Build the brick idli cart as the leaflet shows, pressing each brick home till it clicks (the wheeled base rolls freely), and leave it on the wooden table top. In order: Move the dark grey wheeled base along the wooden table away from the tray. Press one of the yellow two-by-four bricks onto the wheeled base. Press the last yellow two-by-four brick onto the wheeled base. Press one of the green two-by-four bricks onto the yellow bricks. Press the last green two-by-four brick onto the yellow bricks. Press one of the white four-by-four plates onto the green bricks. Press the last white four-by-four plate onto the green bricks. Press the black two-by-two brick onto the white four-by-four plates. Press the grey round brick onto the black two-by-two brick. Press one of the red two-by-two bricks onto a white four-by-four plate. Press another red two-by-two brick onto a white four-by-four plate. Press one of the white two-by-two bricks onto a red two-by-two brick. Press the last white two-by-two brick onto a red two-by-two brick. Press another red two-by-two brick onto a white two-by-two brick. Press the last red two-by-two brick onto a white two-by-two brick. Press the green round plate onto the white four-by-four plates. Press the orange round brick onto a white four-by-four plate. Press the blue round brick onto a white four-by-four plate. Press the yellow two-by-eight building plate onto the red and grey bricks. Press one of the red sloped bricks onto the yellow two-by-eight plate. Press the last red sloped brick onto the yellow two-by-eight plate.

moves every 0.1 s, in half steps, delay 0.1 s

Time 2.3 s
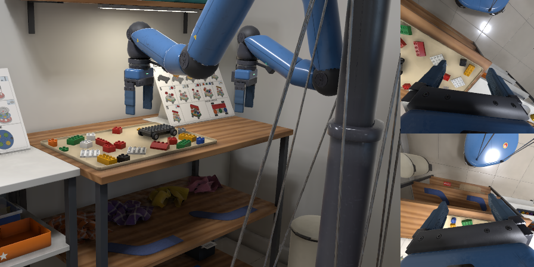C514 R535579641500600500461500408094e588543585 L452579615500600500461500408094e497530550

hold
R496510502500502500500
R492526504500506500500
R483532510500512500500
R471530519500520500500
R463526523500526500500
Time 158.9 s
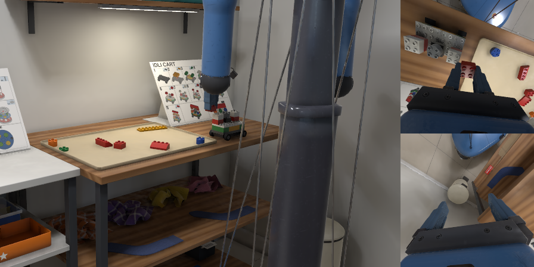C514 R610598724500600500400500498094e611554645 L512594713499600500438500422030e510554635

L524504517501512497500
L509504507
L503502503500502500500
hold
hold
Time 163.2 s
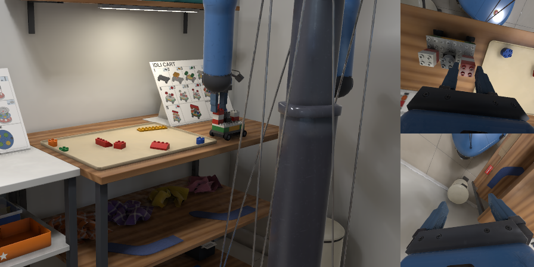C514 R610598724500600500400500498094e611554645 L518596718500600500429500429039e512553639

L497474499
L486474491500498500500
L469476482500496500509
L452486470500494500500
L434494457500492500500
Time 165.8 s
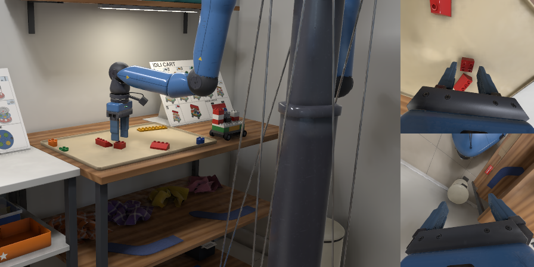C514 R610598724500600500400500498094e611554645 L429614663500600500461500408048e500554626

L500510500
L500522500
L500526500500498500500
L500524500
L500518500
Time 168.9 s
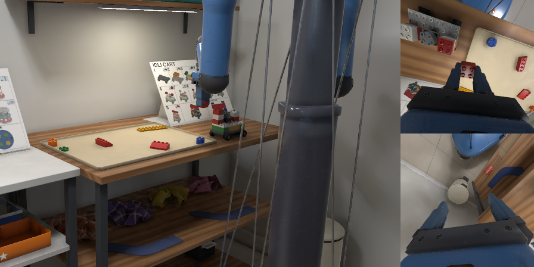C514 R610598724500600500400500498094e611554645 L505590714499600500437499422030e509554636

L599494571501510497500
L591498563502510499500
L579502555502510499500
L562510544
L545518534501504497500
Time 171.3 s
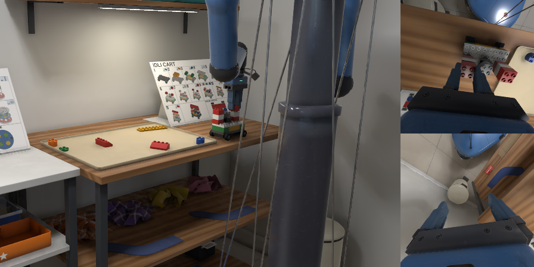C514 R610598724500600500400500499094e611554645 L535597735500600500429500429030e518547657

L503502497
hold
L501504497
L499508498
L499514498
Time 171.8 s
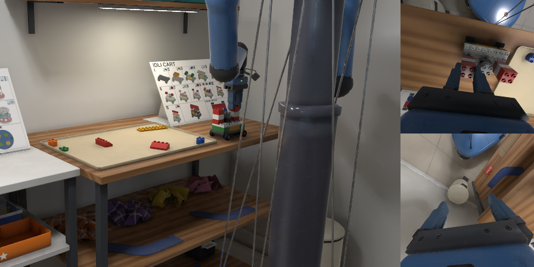C514 R610598724500600500400500498094e611554645 L535597735500600500429500429030e518547657

L499518498
L499520498
L499522498
L499524496
L499524496
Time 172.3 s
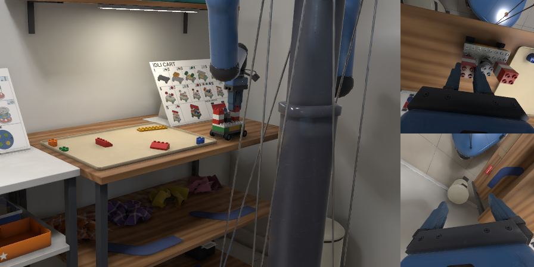C514 R610598723500600500400500499094e611554645 L535598735500600500429500429030e518547658

hold
hold
hold
hold
L499512496
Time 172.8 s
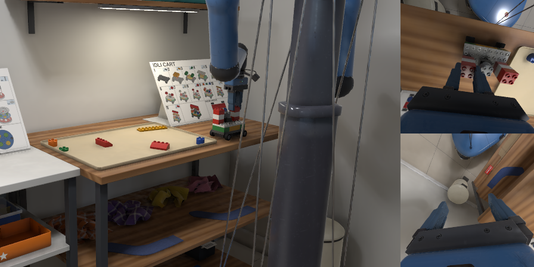C514 R610598723500600500400500499094e611554645 L535598735500600500429500429030e518547658

L499502496500500500510
L499500498500500500509
hold
L499500498
hold
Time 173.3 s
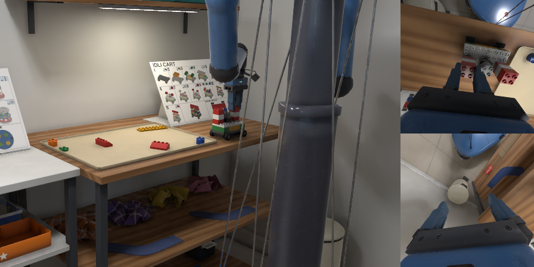C514 R610598724500600500400500499094e611554645 L535598735500600500429500429037e518547657

hold
hold
hold
L500498500
L500488500
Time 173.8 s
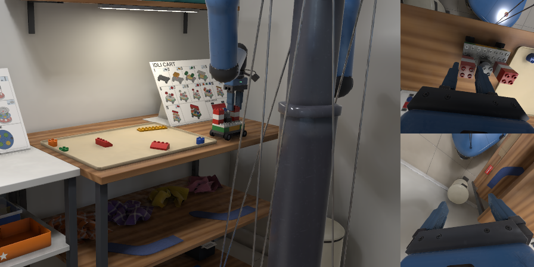C514 R610598724500600500400500498094e611554645 L535598735500600500429500429039e518547657

L500478500
L500472500
L497472497500498500500
L486474491500494500500
L470478484498490501503
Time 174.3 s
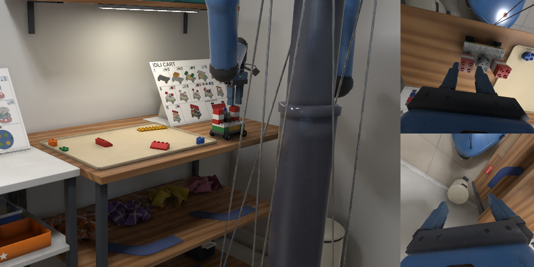C514 R610598724500600500400500499094e611554645 L534592734500600501430500428039e518547657

L450486472498484501500
L433494462500478500500
L416498449500472500500
L402500442500468500500
L394502438500464500500
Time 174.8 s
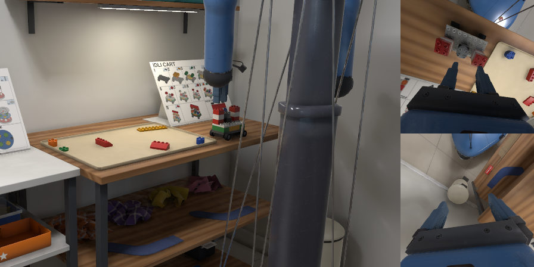C514 R610598724500600500400500498094e611554645 L517589724500600500446500416042e513550649

L389502436500462500500
L386504435498462501500
L386508435498462501500
L389512436501462502500
L386516435501462502500
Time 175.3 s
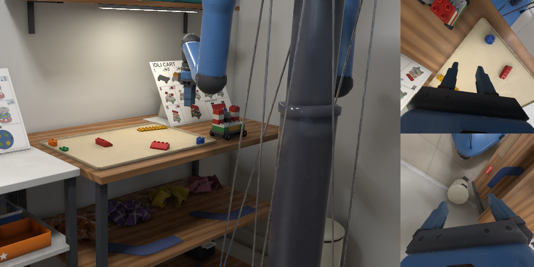C514 R610598724500600500400500499094e611554645 L486590707501600500479500402042e507554634

L386522435498462501500
L387526437498464501500
L386532435499464503500
L386536435499462503500
L386540435499462503500
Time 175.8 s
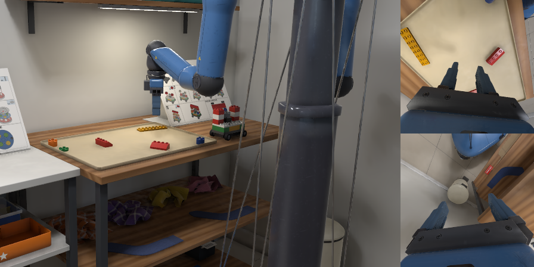C514 R610598724500600500400500499094e611554645 L455597689501600500514500401042e505555628

L385540436499462503500
L385540436499462503500
L385538436501462502500
L385534437501462502500
L385530436498462501500
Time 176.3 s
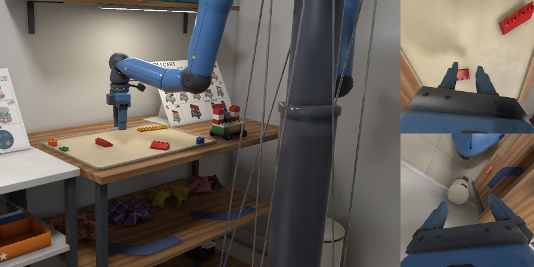C514 R610598724500600500400500499094e611554645 L424608671501600501549500413042e495553630

L385524436498462501500
L385518437499464503500
L394512443499466503500
L406508447501468502500
L426504458501476502500
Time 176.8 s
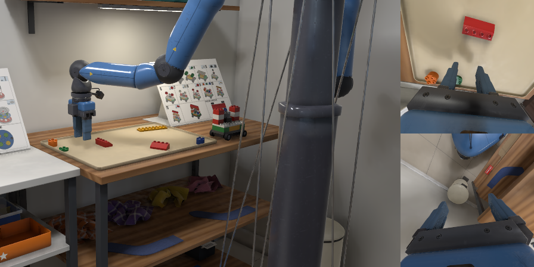C514 R610598724500600500400500499094e611554645 L395613654501600500575500434042e473546632

L443502471499482503500
L462500480498488501500
L479500489500494500500
hold
hold
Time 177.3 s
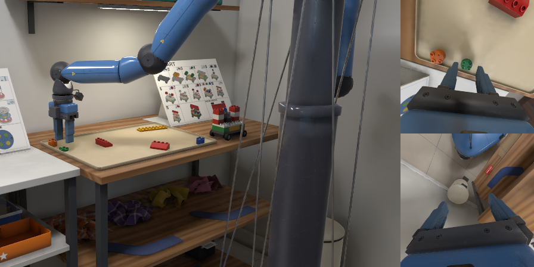C514 R610598724500600500400500498094e611554645 L384614648501600500583500444042e460539631

L500498500
hold
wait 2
L500510500
L500522500500502500500
L500526500
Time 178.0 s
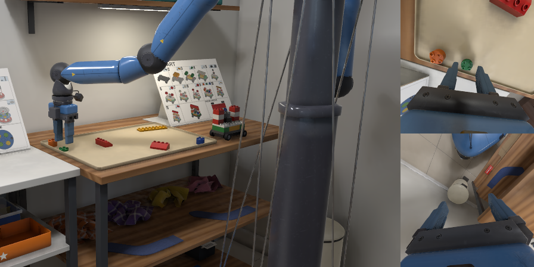C514 R610598724500600500400500498094e611554645 L384616648500600500583500444042e460539631

L500526500
L500518500
L498510501501500502460
L498504501501500502460
L500500500500500500460
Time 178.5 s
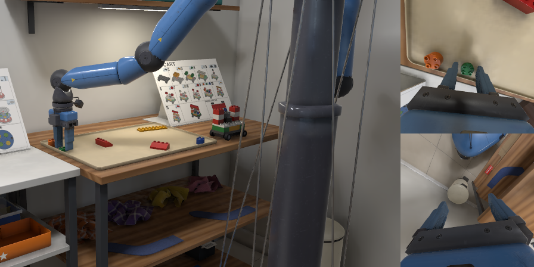C514 R610598724500600500400500499094e611554645 L383621648500600500583500444042e458538632

hold
L502498499500500500467
hold
L500498500
L501490504500502500500
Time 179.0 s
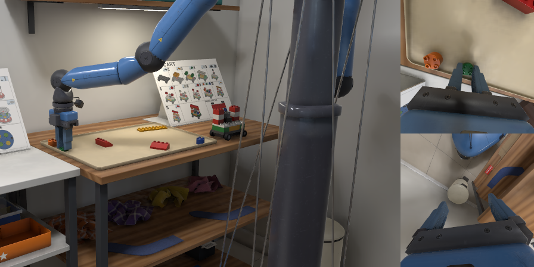C514 R610598724500600500400500499094e611554645 L384621648500600500583500444025e458538632

L506480510500504500500
L517474526500508500500
L529472542500514500500
L542470559500520500500
L552470572499526498500
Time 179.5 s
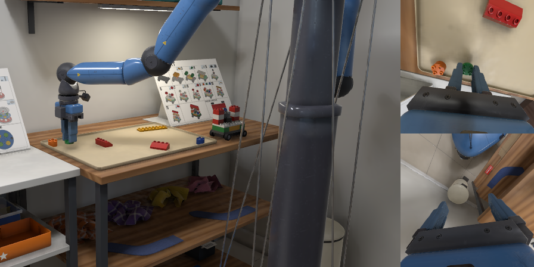C514 R610598724500600500400500499094e611554645 L388615655500600500577501437025e463541633

L563474585499530498500
L572478592500534500500
L580478593500534500500
L585474591500534500500
L589472585502536499500
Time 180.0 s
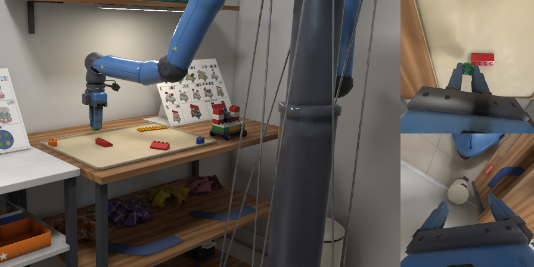C514 R610598724500600500400500499094e611554645 L410607681499600499552500415025e478547640

L590468583501536497500
L595464577499534498500
L599464573499534498500
L602464568502534499500
L604464562502534499500
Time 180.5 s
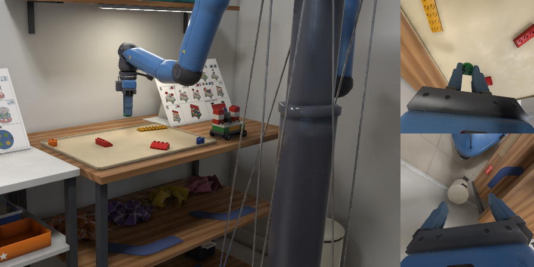C514 R610598724500600500400500499094e611554645 L433598701499600500525500403025e487549643

L608466557499536498500
L612468551499536498500
L614474545499534498500
L616478538499534498500
L618482533501534497500
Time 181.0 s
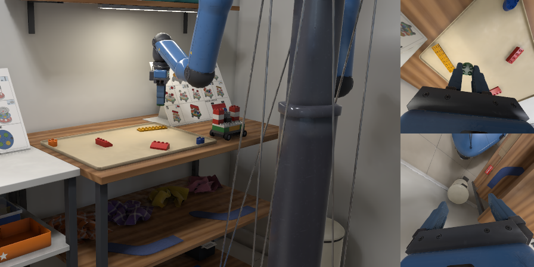C514 R610598724500600500400500498094e611554645 L464590715499600499491499400025e497551645

L620486526502534499500
L622492521500536500500
L622494517499536498500
L622496510499534498500
L621500506499534498500
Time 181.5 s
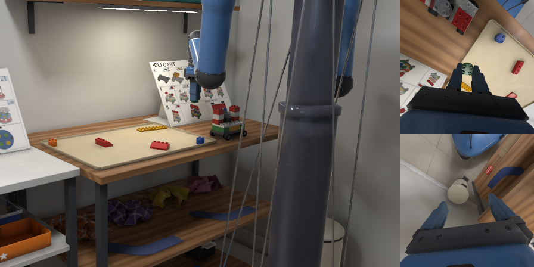C514 R610598724500600500400500499094e611554645 L497587720499600500459499409025e506552645

L618500501501534497500
L613500497501532497500
L597508494499528498500
L576516496499522498500
L555526498500514500500
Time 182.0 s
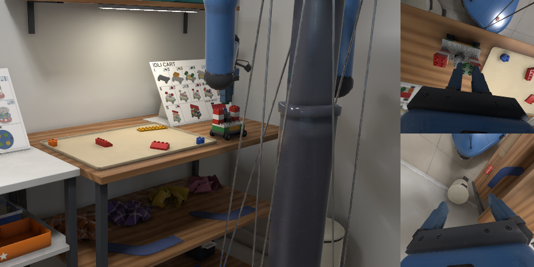C514 R610598724500600500400500498094e611554645 L527588720500600500434499425025e514552644

L535538497500510500500
L516546498
L506550500
L502546499
L500536500
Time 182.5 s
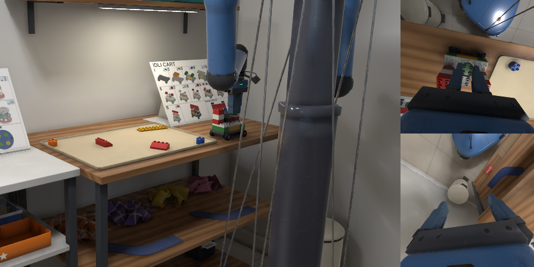C514 R610598724500600500400500498094e611554645 L534599719500600499430499429025e515552643

L498524501
L500514500
L500506500
hold
hold
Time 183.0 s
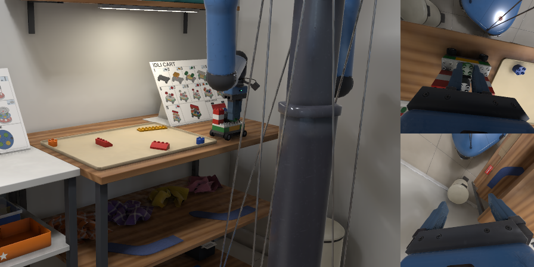C514 R610598724500600500400500499094e611554645 L534604719500600500430500429025e515552642

L500500500
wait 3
L497502503
L496506506500502500500
L496508506
L498506505
L499506503
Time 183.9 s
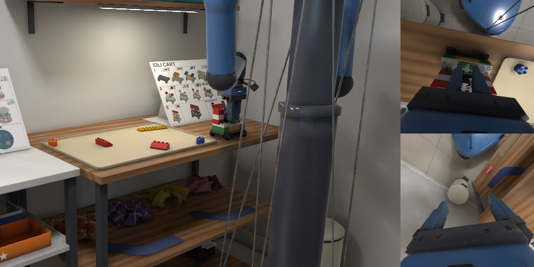C514 R610598724500600500400500498094e611554645 L533606720500600499429499429025e515552643

L500506500
hold
L500502500
L498502501
hold
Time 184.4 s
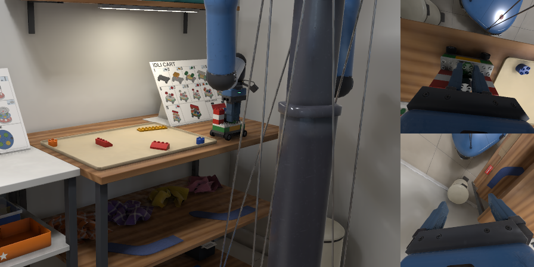C514 R610598724500600500400500498094e611554645 L533607721500600500429500429025e515552643

L498506501
L500508500
L499512498
L499518498
L499522498
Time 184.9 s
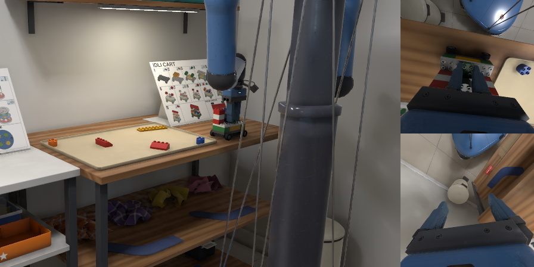C514 R610598723500600500400500499094e611554645 L533607721500600500429500429025e515552643

L499522498
L497522497
L496522495
hold
hold
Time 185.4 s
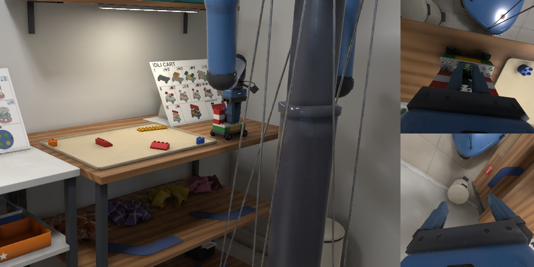C514 R610598723500600500400500499094e611554645 L533608721500600501429500429025e515552643

hold
L496512495
L496502495498500501510
L497500499497500499509
hold
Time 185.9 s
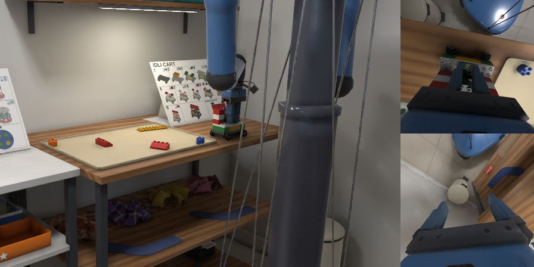C514 R610598723500600500400500498094e611554645 L533608720500600500429500429025e515552642

L500500500500500500500
hold
hold
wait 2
L500498500
L500488500
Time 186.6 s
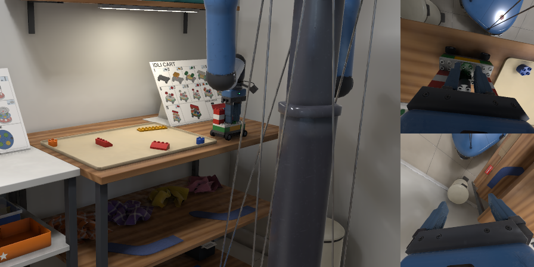C514 R610598724500600500400500498094e611554645 L533608721500600500429500429034e515552643

L500476500
L500460500
L500450500
L497448499
L493452494
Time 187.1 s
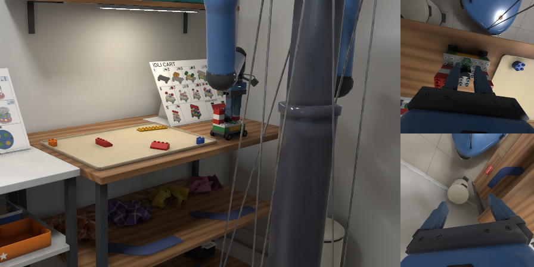C514 R610598724500600500400500499094e611554645 L533599721500600500429500429034e515552643

L481460484
L466472473500498500514
L447486458500496500500
L430496448500496500500
L413500437498494501500
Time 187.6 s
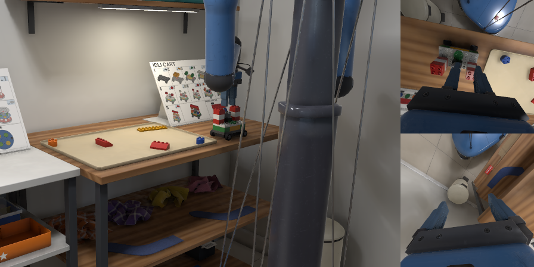C514 R610598724500600500400500498094e611554645 L525590715500600500430500428034e513553639

L402500431498494501500
L395500429501494502500
L394502432501494502500
L390502433498494501500
L387504437498494501500
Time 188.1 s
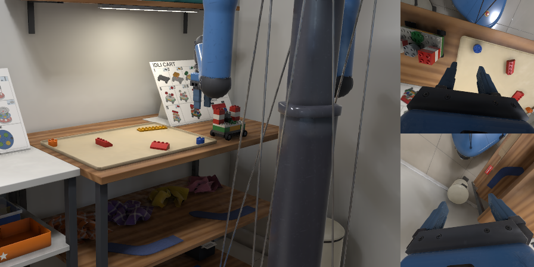C514 R610598724500600500400500498094e611554645 L498590697501600501434501425048e510555621

L385506442499494503500
L384506445499494503500
L381508448499494503500
L378510451501494502500
L377512454501494502500
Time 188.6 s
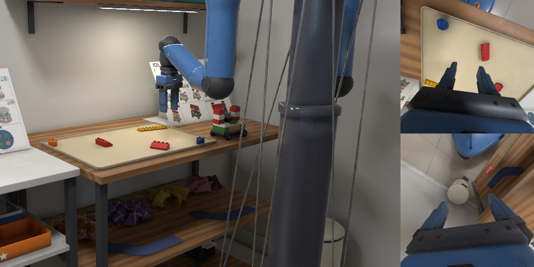C514 R610598724500600500400500499094e611554645 L467591681501600500439501421048e512555618

L376514456499494503500
L375514461499494503500
L372514464499494503500
L372514469499494503500
L371512471499494503500
